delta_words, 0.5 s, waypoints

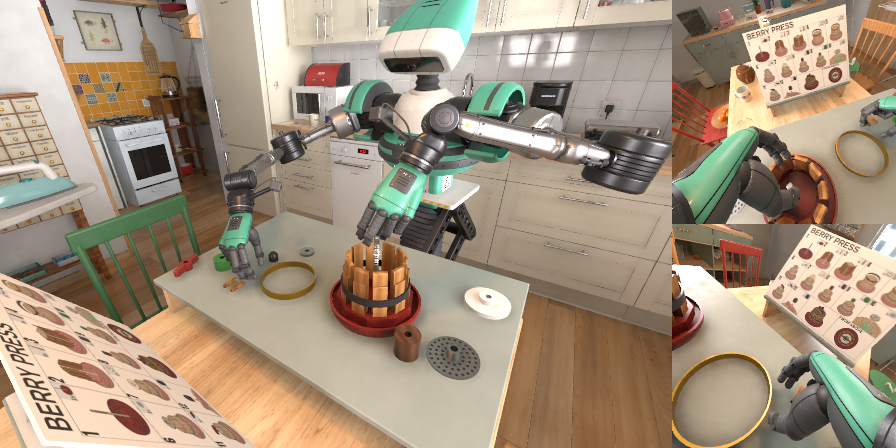R -210 443 643, 25 97 -6, -24 0 -97, 40, tips 15 19 125, 24 75 125, 6 74 125, -10 40 66, -21 39 59. L 63 284 536, -22 91 35, 50 -20 84, 40, tips 15 -19 124, 24 -74 125, 6 -75 126, -10 -40 66, -21 -39 60. Base. Camera 595, -1 45 89, 100 3 0

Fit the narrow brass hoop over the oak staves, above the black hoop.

R left 7 down 2 away 2 ccw 1 close 1t500500500i500499500m500500500r500500500l500500500 L left 81 down 66 away 92 tipaway 4 ccw 15 tipright 5 open 1t500500500i499500500m500500500r500500500l500500500 B500500500
